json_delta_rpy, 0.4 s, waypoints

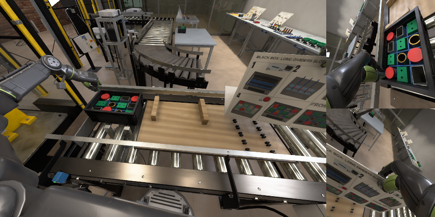R 543 -443 401, 11 -1 -99, 99 -10 11, 0, tips 12 41 123, 23 54 124, 6 53 126, -10 43 56, -22 42 51. L 552 506 155, 24 16 -96, -59 81 -1, 0, tips 15 -39 125, 17 -51 126, 7 -43 74, -10 -40 66, -21 -39 60. Base. Head 10 47. Camera 99 19 557, 67 12 -73, 17 -98 0

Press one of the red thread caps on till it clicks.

{"right": {"position": {"x": 2.0, "y": -3.6, "z": -1.9}, "rotation": {"roll": 0.1, "pitch": 0.0, "yaw": -0.1}, "thumb": {"thumb_x": 7.2, "thumb_y": 23.8, "thumb_z": -10.7}, "index": {"index_x": -1.6, "index_y": -8.3, "index_z": -3.6}, "middle": {"middle_x": -1.7, "middle_y": -17.2, "middle_z": -10.6}, "ring": {"ring_x": 0.2, "ring_y": -0.5, "ring_z": 0.2}, "little": {"little_x": 0.5, "little_y": 0.0, "little_z": -0.1}}, "left": {"position": {"x": 2.2, "y": -2.7, "z": 0.5}, "rotation": {"roll": 0.1, "pitch": 0.0, "yaw": -0.1}, "thumb": {"thumb_x": 0.7, "thumb_y": -3.6, "thumb_z": -2.0}, "index": {"index_x": 0.6, "index_y": 3.7, "index_z": -1.2}, "middle": {"middle_x": 0.0, "middle_y": 0.0, "middle_z": -2.5}, "ring": {"ring_x": 0.0, "ring_y": -1.0, "ring_z": -2.0}, "little": {"little_x": 0.0, "little_y": 0.0, "little_z": -2.0}}, "base": {"forward": 0.6, "left": 47.5, "turn_left": -4.6}}
